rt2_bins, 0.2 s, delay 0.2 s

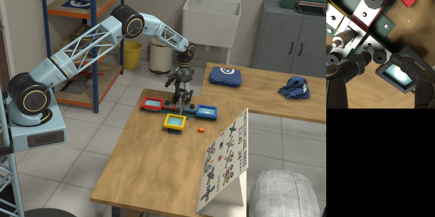R 872 239 74, 1 -4 -100, -6 100 -4, 33, tips 0 -29 176, 30 124 157, 0 28 178, -30 123 159. Base. Camera -28 -1409 1117, 37 77 -52, 92 -39 7

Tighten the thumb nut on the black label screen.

0 128 128 128 128 128 163 215 128 129 128 128 128 128 128 127 128 128 128 128 128 128 128
